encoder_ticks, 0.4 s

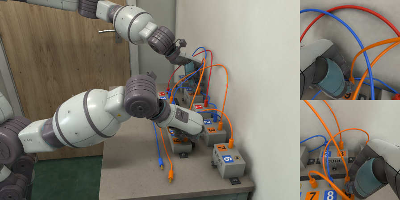R joints 36 13 19 94 24 -79 19, 761 -404 894, 15 43 -89, 90 -43 -5, 0, tips 19 44 153, 26 72 156, 9 56 78. L joints 92 11 -95 67 42 -60 115, 903 -126 917, 17 -41 -90, -84 -53 9, 0, tips 16 -45 153, 24 -71 155, 9 -53 83. Torso joints 525. Camera 537 -1015 1372, 16 87 -47, 98 -19 -2
2463,2193,2261,3123,2317,1145,2259,0,19,44,153,26,72,156,9,56,78,3096,2168,966,2808,2521,1365,3352,0,16,-45,153,24,-71,155,9,-53,83,525

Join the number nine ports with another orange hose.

2464,2192,2260,3120,2316,1147,2259,5,20,39,153,26,77,155,9,55,80,3094,2170,968,2809,2520,1368,3357,10,23,-36,153,23,-79,155,9,-55,94,525
